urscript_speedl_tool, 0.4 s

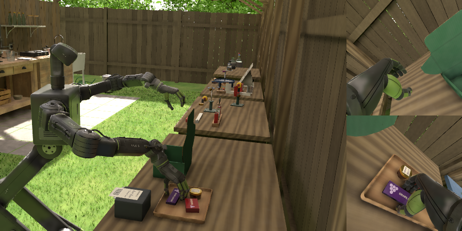R 40 695 1337, -1 100 0, 96 0 -28, 53, tips 15 13 124, 21 81 125, 4 81 125, -12 81 122, -27 83 109. L 39 433 1863, 41 91 -10, -88 42 21, 44, tips 15 -17 124, 21 -76 125, 4 -76 125, -12 -77 122, -27 -79 109. Base. Camera 1514, 1 25 97, 100 -5 0

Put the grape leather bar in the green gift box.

speedl(in_tool([0.000, 0.001, -0.006, 0.00, 0.00, 0.00]), a=5) # right
rq_move(152) # right
set_thumb([0.000, 0.013, 0.000]) # right
set_index([0.000, -0.013, 0.000]) # right
set_middle([0.000, -0.013, 0.000]) # right
set_ring([0.000, -0.017, 0.000]) # right
set_little([0.000, -0.018, 0.000]) # right
speedl(in_tool([0.000, -0.001, 0.001, 0.00, 0.00, 0.00]), a=5) # left
rq_move(138) # left
set_thumb([0.000, 0.000, 0.000]) # left
set_index([0.000, 0.000, 0.000]) # left
set_middle([0.000, 0.000, 0.000]) # left
set_ring([0.000, 0.000, 0.000]) # left
set_little([0.000, 0.000, 0.000]) # left
set_base([0.000, 0.000, 0.000])
